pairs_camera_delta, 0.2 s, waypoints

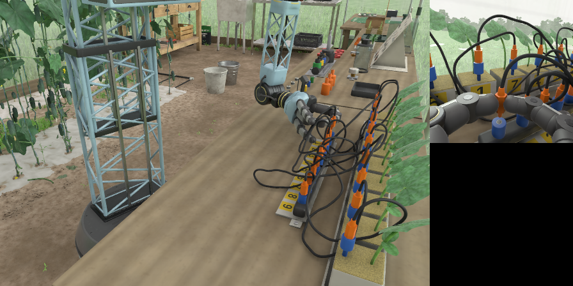R 355 -64 1032, 58 42 -70, -82 26 -52, 5, tips 0 -16 158, 30 108 170, 0 13 161, -30 94 176. Base. Camera 495, 1 -89 -45

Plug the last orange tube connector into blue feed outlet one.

position x=+0 y=+6 z=+3 rotation rx=+0.1 ry=-0.1 rz=-0.1 grip=-5 thumb thumb_x=+0 thumb_y=+20 thumb_z=-13 index index_x=+0 index_y=+0 index_z=+0 middle middle_x=+0 middle_y=-31 middle_z=-23 ring ring_x=+0 ring_y=+1 ring_z=+0 | base forward=+0 left=+0 turn_left=+0.0
